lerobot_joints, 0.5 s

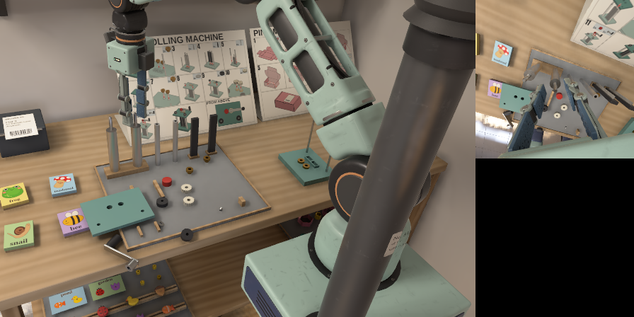R joints -12 46 10 68 -8 66 -13, 619 186 176, 0 0 -100, 57 -82 0, 41. Torso joints 416. Base. Camera -280 430 698, 70 -43 -57, -47 -88 9
{"j1.pos": -12.0, "j2.pos": 46.5, "j3.pos": 9.8, "j4.pos": 67.7, "j5.pos": -7.5, "j6.pos": 66.4, "j7.pos": -12.9, "grip.pos": 29, "t1.pos": 416.3, "forward.pos": 0.0, "left.pos": 0.0, "turn_left.pos": 0.0}

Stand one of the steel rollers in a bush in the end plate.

{"j1.pos": -12.0, "j2.pos": 48.5, "j3.pos": 9.5, "j4.pos": 69.9, "j5.pos": -7.8, "j6.pos": 62.1, "j7.pos": -12.8, "grip.pos": 29, "t1.pos": 416.4, "forward.pos": -0.2, "left.pos": -0.1, "turn_left.pos": 0.0}
